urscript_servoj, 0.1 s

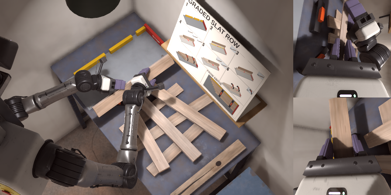R joints 13 20 -14 96 -1 -43 -103, 620 -282 149, 90 -3 -43, -35 -61 -71, 53. L joints 29 -4 -48 81 34 -42 -145, 530 -187 164, 43 -78 -45, -36 -61 71, 17. Torso joints 505. Camera -183 -640 1800, 38 18 -91, 36 -93 -3
servoj([0.2285, 0.3444, -0.2466, 1.6800, -0.0161, -0.7471, -1.7988]) # right
rq_move(113) # right
servoj([0.4999, -0.0667, -0.8293, 1.4202, 0.6002, -0.7301, -2.5231]) # left
rq_move(210) # left
set_torso([0.505])

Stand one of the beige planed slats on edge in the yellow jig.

servoj([0.2346, 0.3396, -0.2495, 1.6742, -0.0192, -0.7489, -1.7982]) # right
rq_move(61) # right
servoj([0.5044, -0.0626, -0.8280, 1.4212, 0.6062, -0.7333, -2.5229]) # left
rq_move(235) # left
